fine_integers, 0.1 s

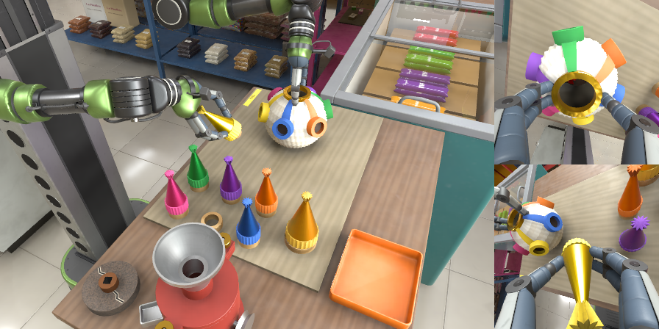R 485 49 167, 52 42 -75, 13 -90 -41, 35, tips 0 -25 145, 12 27 147, -12 27 147. L 597 254 168, 1 1 -100, 25 -97 -1, 66, tips 0 42 145, 12 -41 147, -12 -41 146. Base. Camera 858 -540 688, -34 64 -69, 90 44 -3
48507,4872,16682,-25834,-62,-7642,3519,0,-2531,14493,1151,2661,14662,-1151,2735,14672,59703,25413,16813,-31105,-3899,-169,6614,0,4206,14539,1152,-4129,14663,-1151,-4107,14613,0,0,0

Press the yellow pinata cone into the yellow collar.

47815,8338,14725,-24001,-157,-9964,2048,0,-831,13893,1152,1261,14262,-1151,1135,14272,59108,25329,15082,-31175,-3946,-66,5125,0,3096,14435,1152,-3429,14663,-1152,-3407,14613,-14,-4,1
